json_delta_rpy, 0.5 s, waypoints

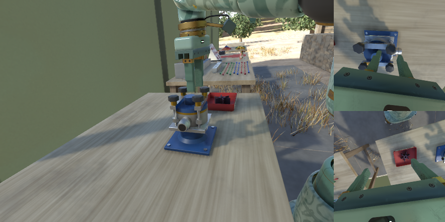R 399 -244 369, 0 0 -100, 0 100 0, 110. L 532 255 198, 0 0 -100, 15 99 0, 42. Base. Camera 401 707 309, 42 -83 -36, -91 -41 -11

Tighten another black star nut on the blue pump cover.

{"right": {"position": {"x": 0.0, "y": 0.5, "z": 0.5}}, "left": {"position": {"x": -5.3, "y": 7.1, "z": -4.3}, "rotation": {"roll": 0.0, "pitch": 0.0, "yaw": 9.4}}, "base": {"forward": 0.1, "left": 0.0, "turn_left": 0.0}}
